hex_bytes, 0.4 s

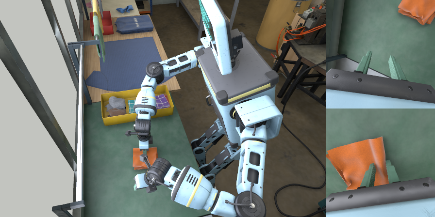R -86 1072 636, -1 100 -7, -6 7 100, 27. L -76 922 370, -36 93 10, 90 32 31, 44. Base. Camera 1086, 1 75 66, 100 -2 0

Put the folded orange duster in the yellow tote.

8047B88017E68027FDD69800800800800800800999800800800
